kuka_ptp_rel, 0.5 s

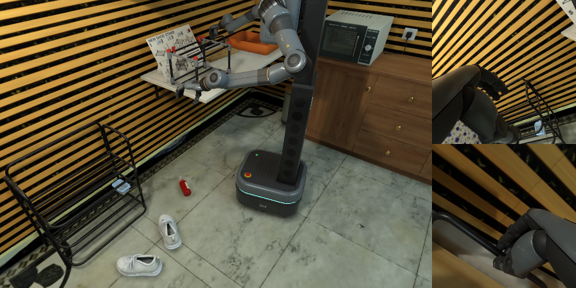R joints 37 60 -64 48 26 -14 73, 683 -599 924, 24 -12 -96, 88 -40 27, 7, tips 17 32 124, 24 55 125, 6 55 125, -13 55 122. L joints -47 47 3 123 6 -12 38, 399 417 954, 40 -1 -92, -92 1 -40, 60, tips 17 -9 124, 27 -85 125, 6 -85 125, -16 -85 121. Torso joints 786. Base. Camera -223 1557 1642, 31 -74 -60, -93 -37 -2

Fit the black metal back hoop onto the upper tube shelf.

R: PTP_REL {A1 -3.34, A2 18.09, A3 4.70, A4 27.86, A5 1.37, A6 -10.82, A7 3.28}
R: GRIP(0.0)
L: PTP_REL {A1 0.14, A2 0.06, A3 -0.06, A4 -0.08, A5 0.04, A6 -0.07, A7 0.02}
L: GRIP(60.0)
